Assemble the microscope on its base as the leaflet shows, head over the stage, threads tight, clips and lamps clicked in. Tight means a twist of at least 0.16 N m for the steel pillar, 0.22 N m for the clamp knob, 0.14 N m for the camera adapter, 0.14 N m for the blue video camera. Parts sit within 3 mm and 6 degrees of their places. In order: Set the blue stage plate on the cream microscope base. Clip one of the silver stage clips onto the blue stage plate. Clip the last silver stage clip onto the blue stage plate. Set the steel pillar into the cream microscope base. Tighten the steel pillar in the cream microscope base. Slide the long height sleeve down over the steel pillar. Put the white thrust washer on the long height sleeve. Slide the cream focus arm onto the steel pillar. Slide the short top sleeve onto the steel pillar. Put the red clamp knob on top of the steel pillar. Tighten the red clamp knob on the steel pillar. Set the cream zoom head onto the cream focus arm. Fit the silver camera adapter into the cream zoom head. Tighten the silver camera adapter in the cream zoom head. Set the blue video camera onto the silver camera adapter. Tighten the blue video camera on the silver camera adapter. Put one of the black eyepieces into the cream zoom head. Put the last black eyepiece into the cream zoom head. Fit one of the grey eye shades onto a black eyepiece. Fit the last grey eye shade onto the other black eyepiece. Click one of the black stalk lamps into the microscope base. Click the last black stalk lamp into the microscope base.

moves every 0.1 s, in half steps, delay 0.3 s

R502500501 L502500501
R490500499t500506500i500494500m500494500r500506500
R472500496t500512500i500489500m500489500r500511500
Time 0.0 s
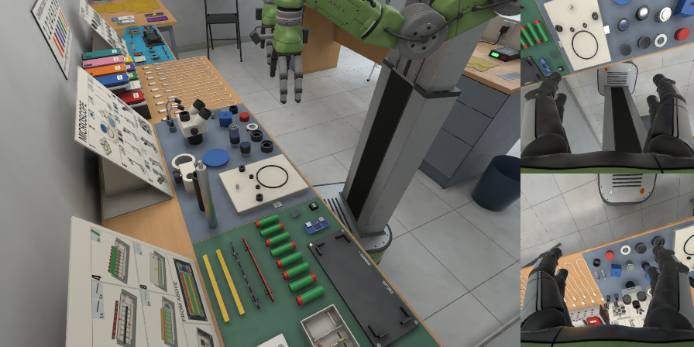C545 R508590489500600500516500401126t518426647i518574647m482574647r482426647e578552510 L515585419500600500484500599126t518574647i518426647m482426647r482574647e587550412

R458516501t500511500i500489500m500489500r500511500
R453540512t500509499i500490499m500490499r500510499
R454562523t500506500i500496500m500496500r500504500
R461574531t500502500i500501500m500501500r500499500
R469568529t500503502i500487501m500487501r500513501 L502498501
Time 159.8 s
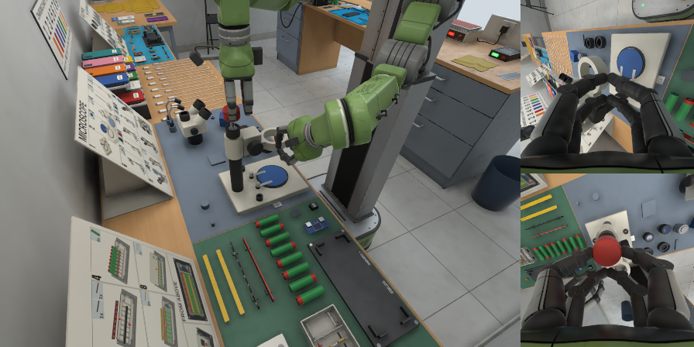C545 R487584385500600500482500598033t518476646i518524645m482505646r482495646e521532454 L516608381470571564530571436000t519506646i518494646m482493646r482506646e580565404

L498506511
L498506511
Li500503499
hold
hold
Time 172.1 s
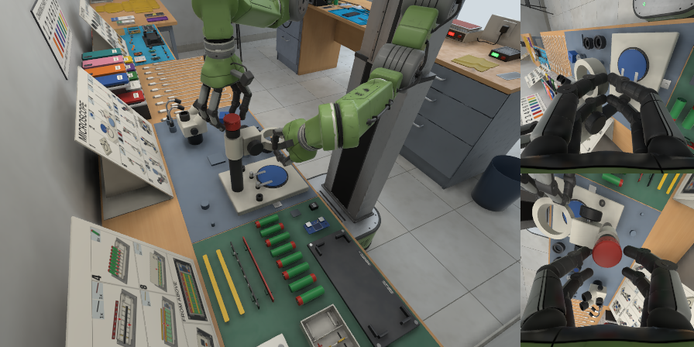C545 R479590386500600500439500421047t519469647i518531647m482531647r482469646e516542453 L514612385470571564530571436000t519507646i518494646m482493646r482506646e580568406

R507498485498384499500
R510496487500384500500
R514498490499384502500
R514496492499384502500
R517498496500386500500
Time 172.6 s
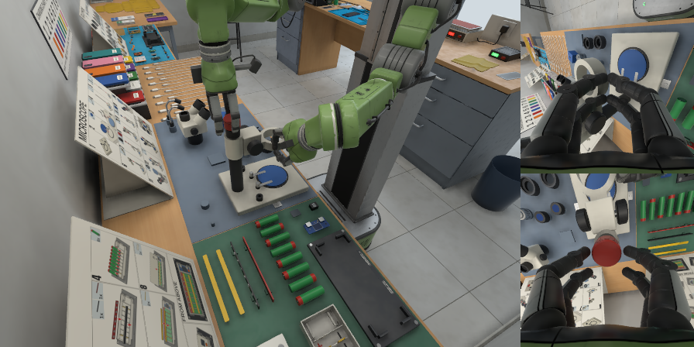C545 R479590382501600501539500408047t519469647i518531647m482531647r482469646e515535449 L514612385470571564530571436000t519507646i518494646m482493646r482506646e580568406

R519496500500386500500
R520500503500386500500
R519500507500384500500
R517498511500384500500
R517498515500384500500
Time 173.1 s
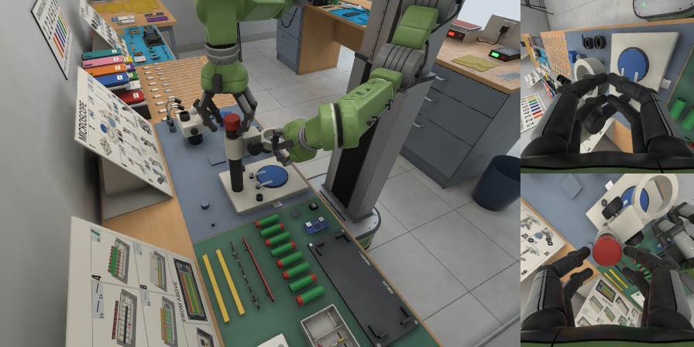C545 R482590379500600501599500489047t519469647i518531647m482531647r482469646e517533447 L514612385470571564530571436000t519507646i518494646m482493646r482506646e580568406

R514498516500386500500
R512498519500386500500
R508498521500384500500
R503498521500384500500
R499498521501386498500
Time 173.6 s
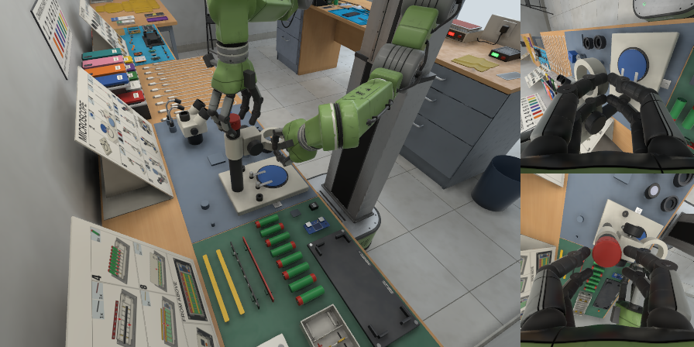C545 R486590381499600500558500582047t519469647i518531647m482531647r482469646e520535450 L514612385470571564530571436000t519507646i518494646m482493646r482506646e580568406

R497498520501386498500
R494500517500398500500t500505500i500495500m500496500r500504500
R495500511499440502500t500506500i500494500m500495500r500505500
Rt500506500i500494500m500495500r500505500
Rt500501500i500494500m500495500r500505500
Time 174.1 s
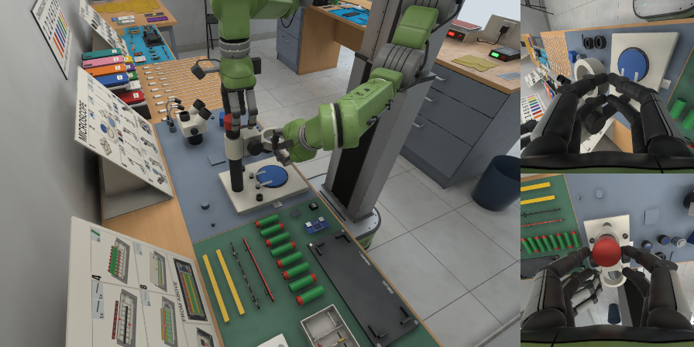C545 R487590385500600500457500590047t519469647i518531647m482531647r482469646e521535455 L514612385470571564530571436000t519507646i518494646m482493646r482506646e580568406

Ri500499499m500495500r500505500
Rt500509498i500489497m500491498r500509498
Rt500519493i500475491m500479492r500521492
Rt500525490i500467486m500472487r500528487
R503498502500514500500t500522492i500471488m500482492r500517492
